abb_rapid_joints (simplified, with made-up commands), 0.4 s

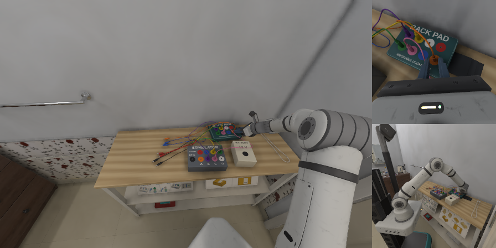R joints -23 44 91 66 42 -109, 625 386 64, 7 69 -72, 99 -13 -2, 20. Torso joints 406. Base. Head 46 43. Camera -18 210 663, 51 52 -69, 72 -69 0
MoveAbsJ [-22.9,44.0,90.6,65.7,42.0,-109.5], v10, fine, tool0;
g_MoveTo 20.4;
Set_torso [406.4];
Set_base [0.0,0.0,0.0];
Set_head [46.1,43.2];

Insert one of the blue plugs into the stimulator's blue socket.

MoveAbsJ [-19.1,35.3,90.9,49.8,48.3,-82.1], v300, fine, tool0;
